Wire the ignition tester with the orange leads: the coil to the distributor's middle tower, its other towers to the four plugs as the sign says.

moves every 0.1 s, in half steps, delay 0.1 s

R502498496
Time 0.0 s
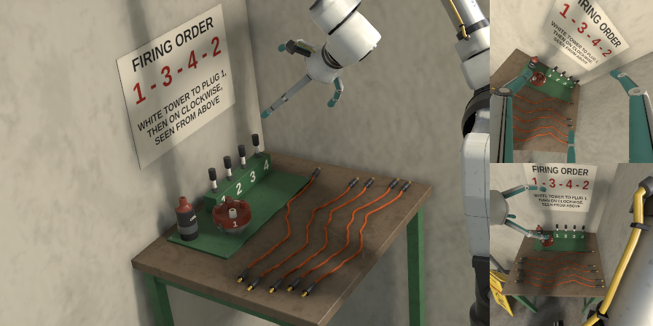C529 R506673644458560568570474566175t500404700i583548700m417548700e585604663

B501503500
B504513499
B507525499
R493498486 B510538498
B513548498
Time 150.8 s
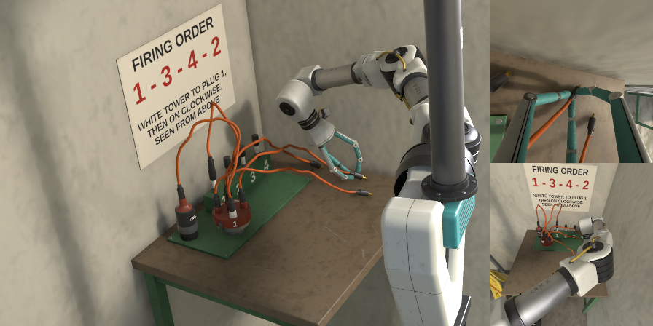C529 R542775717548587505552476418011t500492699i516509699m492506699e572678660

hold
R502494496t500509497i488493496m511493495
R500486494500500502500i487493496m511492495
R498472492498500506500
R493454490499500512500
R487432487497498518500
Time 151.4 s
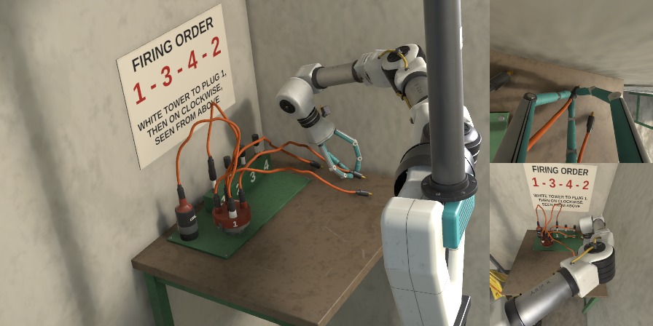C529 R541773716547588504553476418010t500492699i515508699m492505699e573677660

R479412483495498524500
R469394480494498530500
R461380478492498536500t500510496i487492495m513492494
R453374478492496540500t500509497i488493496m512493495
R447374481490496541500
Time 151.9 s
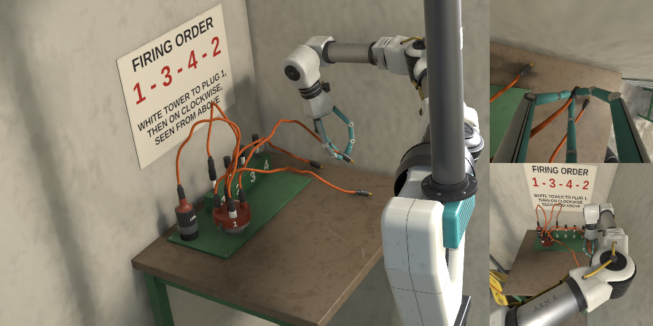C529 R534754713527596501558485420010t500492699i515508699m492505699e585673659

R437378487490496541500
R430386496492496542500i488493495
R418392504492496542500
R412402509494496542500
R402414511494496540500
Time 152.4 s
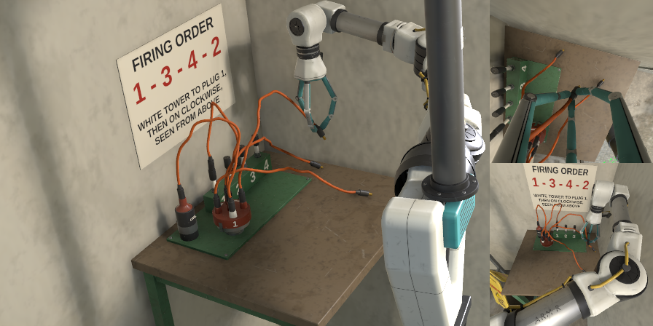C529 R518730712497600496563498422010t500492699i515508699m492505699e589670658

R394432509494496538500
R386450504496496534500e438486503
R378468500496498530500e430488502
R372482495497498528500
R369496491497498526500
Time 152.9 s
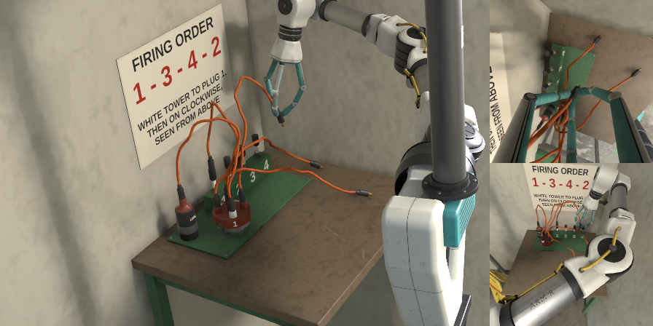C529 R493719714473596492564511424010t500492699i515508699m492505699e578666659

R371510489499498524500
R377520490499498524500
R391532490499500520500
R409542491499500516500
R431550492499500512500
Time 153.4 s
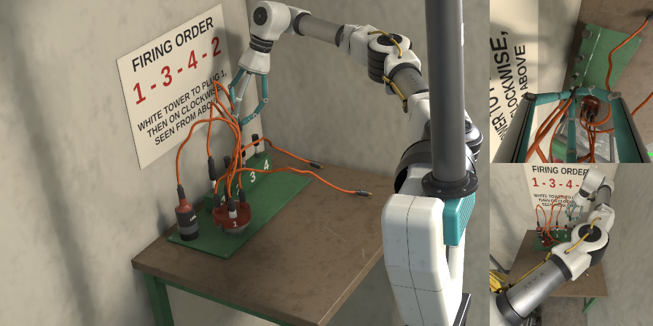C529 R466722713458590490562520424010t500492699i516508699m492505699e563668659

R452552492
R472548493500500506500
R486538495
R496526494
R500514496
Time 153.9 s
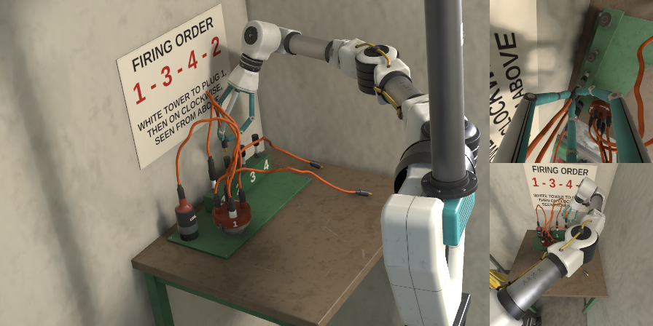C529 R457732712454588489561523424010t500493699i516508699m492505699e556674658

Rt500508497i486494495m511491495
hold
hold
hold
hold
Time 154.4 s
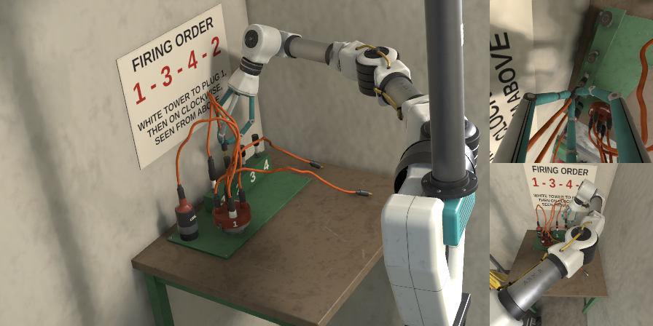C529 R456734712454588489561523424010t500492699i515508699m492505699e556675658

R504498494
R504502494
R504504494502500498500
R504506494
R504506496
R504508496
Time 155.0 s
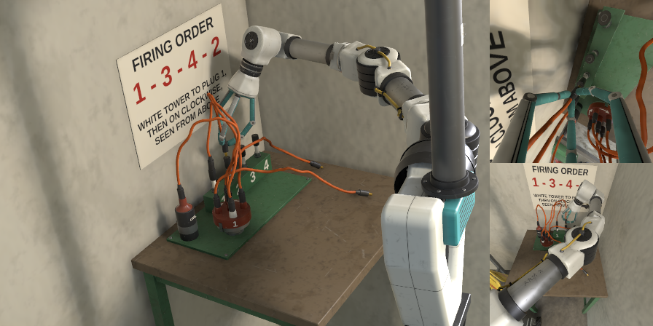C529 R457735712455588490562523425010t500492699i515508699m492505699e557675658

R502508496
R502508496
R502506494
R502504494
hold
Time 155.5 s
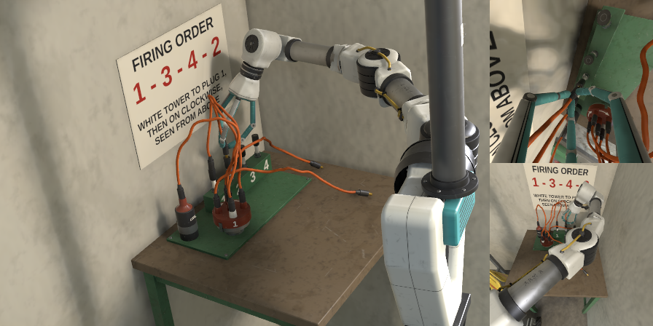C529 R457737712454588490562523425010t500492699i515508699m492504699e557676659

R502502496t500510497i485493495m513492494
Rt500512496i484492494m515491493
Rt500513495i482490493m517490492
hold
hold
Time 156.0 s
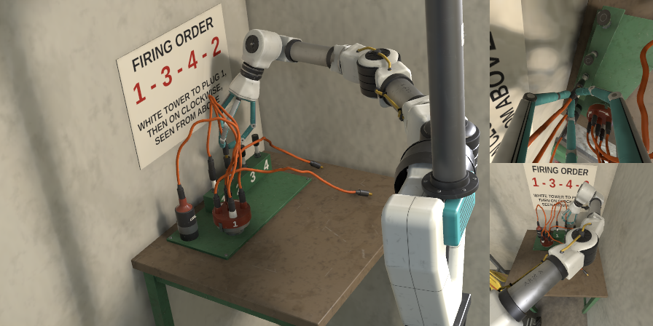C529 R457738712454588490562523425010t500492699i515508699m492504698e557676659

R502504496t500520492i473485488m525485487
R502508496t500524490i468483485m530482484
R502514496i467482484
R504520496t500524490
R504524496
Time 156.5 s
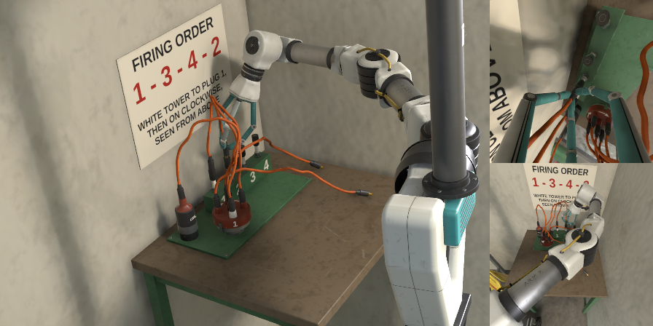C529 R457739712454588490562523425008t500493698i515508699m493504698e557677659

R504528496
R504534496
R504540496
R506544498t500525489m531484484
R508548498
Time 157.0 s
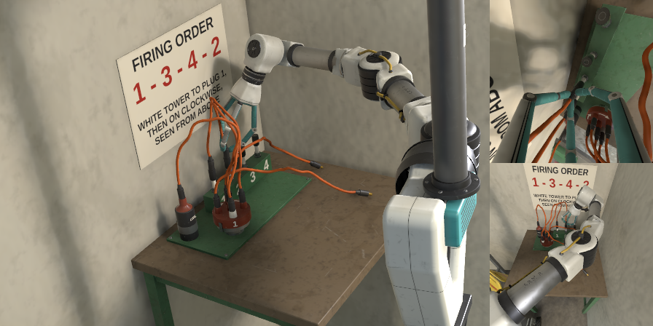C529 R457741712453588490561524425009t500492698i514507698m492503698e557678659

R508552498
R508554500
R506554500
R506554500
hold
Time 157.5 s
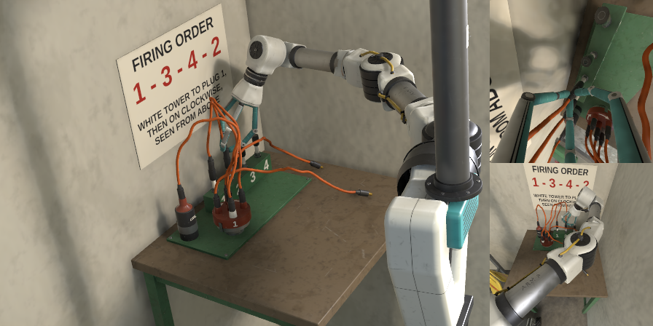C529 R457741712452587491561526425009t500491698i513506697m491501698e558679659

hold
R504544500
R502534500
R500520498
R498506498
R498498498
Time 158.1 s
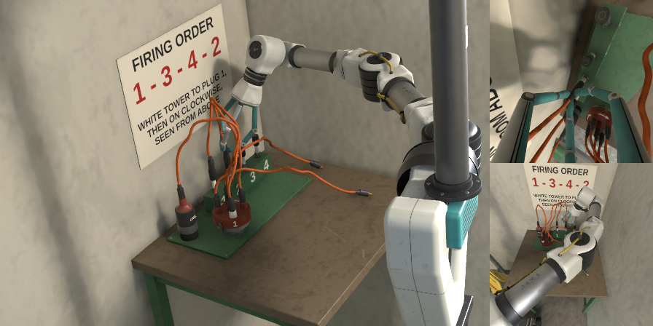C529 R457741712453588490561525425009t500491698i513506697m491501698e557679659

R498492496t500520492i476487490m524488488
R500492496t500506498i491495497m508495497
R502492494t500498500i500499499m499499500
Rt500497500i501499499m498499500
Rt500497500i501499499
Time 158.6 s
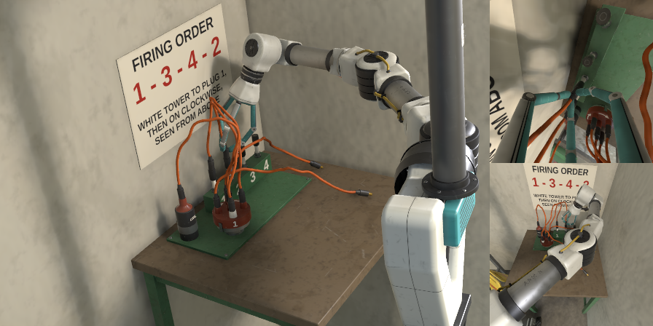C529 R457740712455589490562523425011t500492698i515509698m491504698e556678658

Rt500497500i501499499m498500499
Rt500492500i504502500m494504500
Rt500490501i508505501m491507501
Rt500491501i507505502m492507501
Rt500495501i503503502
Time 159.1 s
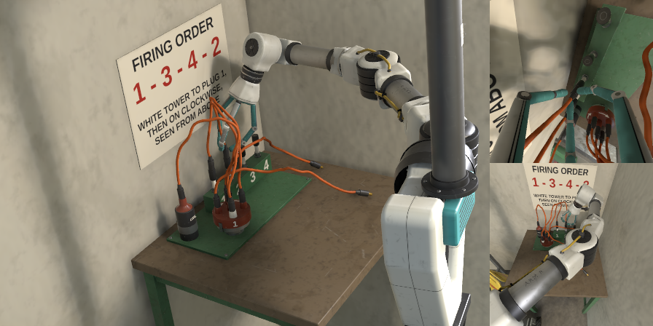C529 R457740712455588490562523425025t500482698i520510698m484506698e557678659

Rt500497501i499500501m498503501
Ri497499500
Ri497498500
Ri498499500
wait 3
R504494496
R508490498
R518480499
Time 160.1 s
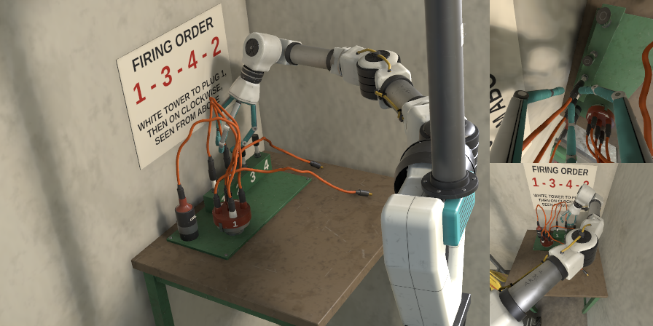C529 R457740712455589490562523425034t500477700i521512699m479512700e557678659

R530470502
R546458506500500498500
R561450509502500496500
R573444508504500492500
R578438504505498486500
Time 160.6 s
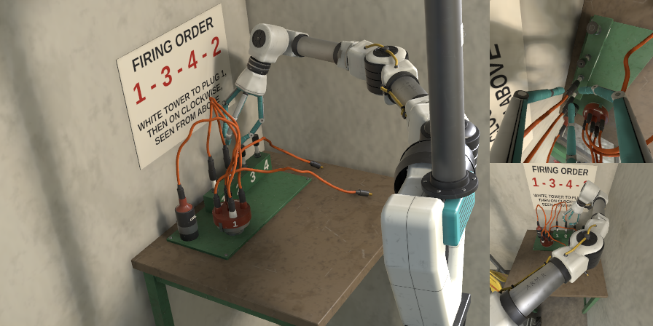C529 R462735713455589490562523425034t500477700i521512699m479512700e562675659

R580438496507498478500
R577440488509498472500t500499500
R577448478510498463500i501500500
R581460470512498459500t500498500i502501500m498501500
R590474463514496455500
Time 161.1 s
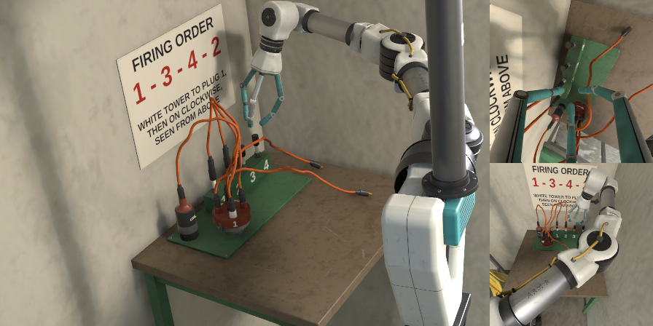C529 R480723714470595494566517426035t500476700i521512699m479512700e570668659

R598488459514496453500t500498500i502501500e528472497
R604500457514496453500t500498500i501501500m498501500
R608510456512496453500t500498500i502501500m498501500
R606524456512496455500t500498500i502502500m498502500
R604538459510496455500t500498500m498501500
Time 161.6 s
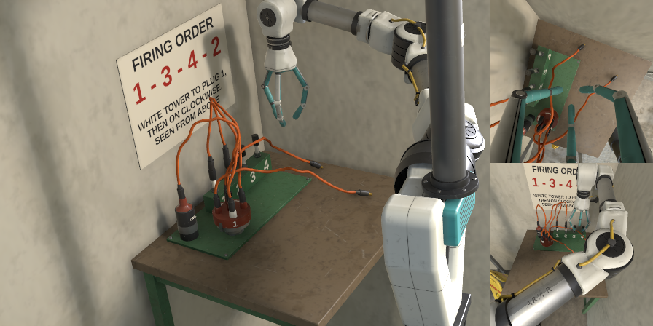C529 R503721707501600504570502429041t500473700i523513699m477513700e578663659

R598556461510496459500t500497500i502502500m498502500
R592572461508496462500i502501500
R584586464508496466500t500497500i503501500m497502500
R578596468506496468500
R569600472505496472500t500498500i502501500
